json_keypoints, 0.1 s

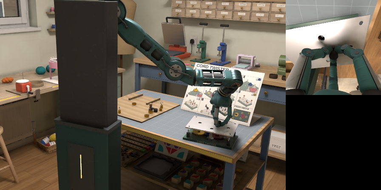R 349 -415 85, 0 0 -100, -66 -75 0, 8, tips 0 -11 150, 10 6 150, -12 7 152. Base. Camera -1104 -643 651, 88 37 -29, 40 -92 2
{"arm": {"points": [349.7, -414.8, 204.9, 358.7, -403.9, 84.9, 340.0, -425.1, 84.9], "thumb": [0.0, -11.3, 149.8], "index": [10.5, 6.0, 150.3], "middle": [-12.0, 6.9, 151.7]}, "base": [0.0, 0.0, 0.000]}

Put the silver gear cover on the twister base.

{"arm": {"points": [349.8, -415.2, 202.9, 371.2, -390.3, 82.9, 327.5, -439.7, 83.0], "thumb": [-1.0, 22.7, 122.8], "index": [-31.5, -13.0, 107.3], "middle": [33.5, -17.1, 98.7]}, "base": [-0.1, 0.0, 0.000]}
